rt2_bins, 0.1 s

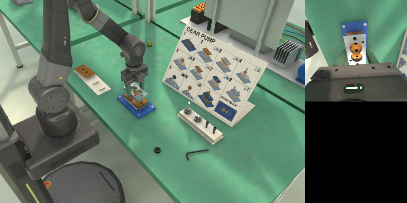R 395 -76 84, 0 0 -100, 100 1 0, 59. Base. Camera -110 -808 879, 46 55 -70, 78 -63 1

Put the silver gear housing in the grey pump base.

0 128 128 125 128 128 128 149 128 128 128
